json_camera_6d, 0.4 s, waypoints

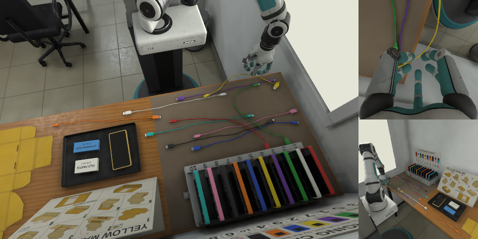R 365 -245 890, 3 39 92, 40 -84 35, 35, tips 0 -25 145, 23 -8 145, 15 21 145, -15 20 144, -24 -8 144. Base. Camera 1599, -2 -39 -92
{"arm": {"position": [0.365, -0.245, 0.890], "rotation": [-0.914, -0.362, 0.183, 0.405, -0.845, 0.350], "gripper": 0.035, "thumb": [0.000, -0.025, 0.145], "index": [0.023, -0.008, 0.145], "middle": [0.015, 0.021, 0.145], "ring": [-0.015, 0.020, 0.144], "little": [-0.024, -0.008, 0.144]}, "base": [0.000, 0.000, 0.000]}

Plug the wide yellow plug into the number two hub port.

{"arm": {"position": [0.361, -0.247, 0.892], "rotation": [-0.899, -0.395, 0.190, 0.438, -0.831, 0.343], "gripper": 0.042, "thumb": [0.000, -0.030, 0.147], "index": [0.028, -0.009, 0.147], "middle": [0.017, 0.024, 0.147], "ring": [-0.017, 0.023, 0.146], "little": [-0.028, -0.009, 0.146]}, "base": [0.000, 0.000, 0.000]}
